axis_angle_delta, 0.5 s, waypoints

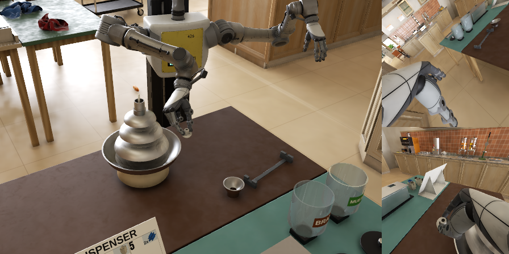R 798 -225 275, 50 19 -85, 36 -93 1, 10, tips 15 30 134, 17 64 135, 7 49 68, -11 46 61. L 386 576 293, 0 0 -100, -100 0 0, 104, tips 9 10 133, 25 -112 135, 7 -113 135, -11 -113 131. Base. Camera 1854 -613 1022, -78 30 -55, 35 94 2

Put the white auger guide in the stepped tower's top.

right position: -5.7 -6.6 9.4; rotation: 0.01 0.02 1.00 22.3; gripper: 0.0; thumb: 0.1 1.6 -0.4; index: 0.2 -1.5 -0.6; middle: 0.0 0.0 0.0; ring: 0.0 0.0 0.0
left position: 0.0 0.0 0.0; rotation: 0.94 -0.34 0.06 0.1
base: 0.0 0.0 0.0
